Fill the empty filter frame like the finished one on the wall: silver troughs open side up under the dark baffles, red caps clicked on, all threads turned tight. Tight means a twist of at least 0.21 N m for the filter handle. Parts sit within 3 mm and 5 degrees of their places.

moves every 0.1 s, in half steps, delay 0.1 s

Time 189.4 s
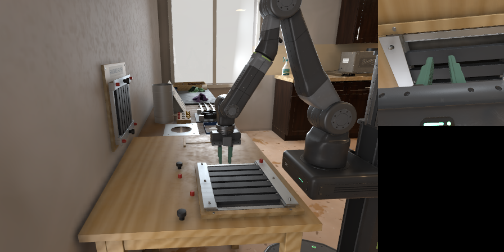C517 R531606469500600500600500505026e573464457

R385508475
R387508476
R391508477
R407506480
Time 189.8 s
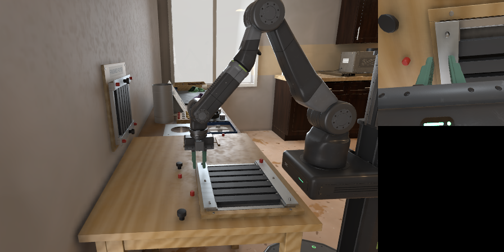C517 R505608463500600500600500505026e560473454

R425504484
R449502489
R471500494
R488498498
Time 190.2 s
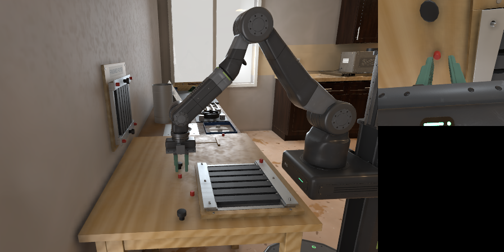C517 R490609460500600500600500506026e552481452

hold
R500500500
hold
hold
R503498500
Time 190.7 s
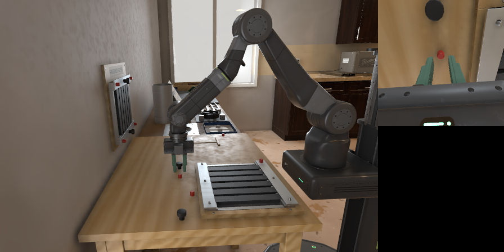C517 R489609460500600500600500506026e551482452

hold
R504496501
hold
R502498501
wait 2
R502512501
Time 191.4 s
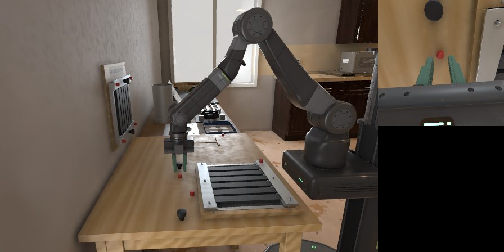C517 R489609460500600500600500506026e551481452

R502524501
R502530501
R502526501
R502514501
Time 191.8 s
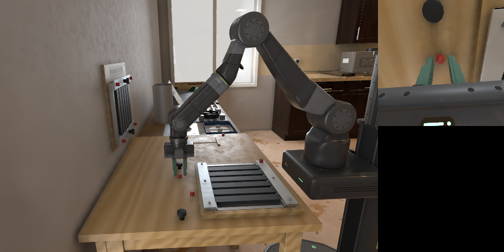C517 R489614460500600500600500506026e549484452

hold
hold
R503498500500502500474
hold
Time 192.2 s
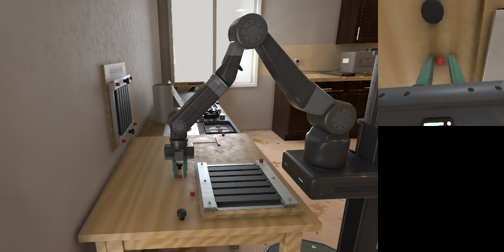C517 R489615460500600500600500505026e548485452

hold
R500500500
hold
hold
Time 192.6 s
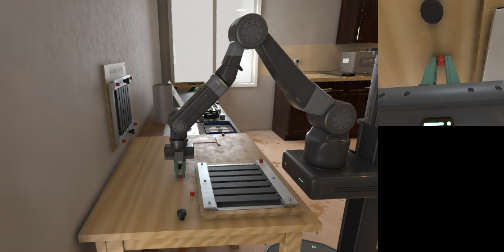C517 R489615460500600500600500505014e547485451

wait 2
R502490501
R503476500
R504456501
R507442504
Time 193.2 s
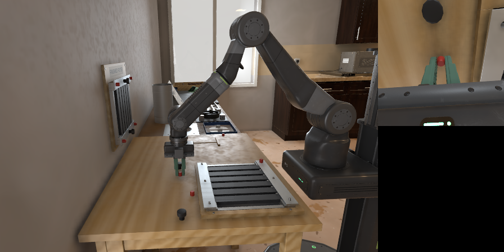C517 R489612460500600500600500505014e549484452

R521446512
R538462523
R557480537
R571494546
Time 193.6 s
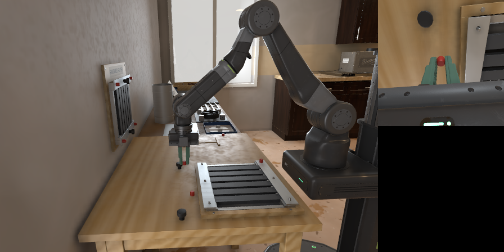C517 R495602464500600500600500505014e556476454

R571502546
R561504540
R542502527
R526500516
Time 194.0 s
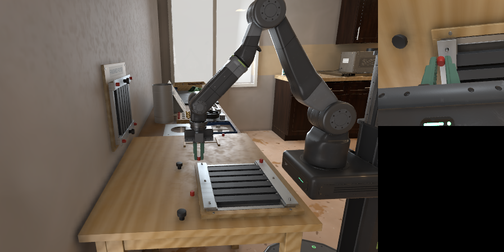C517 R509603473500600500600500505014e563470459

R512498507
hold
hold
hold
R503512500
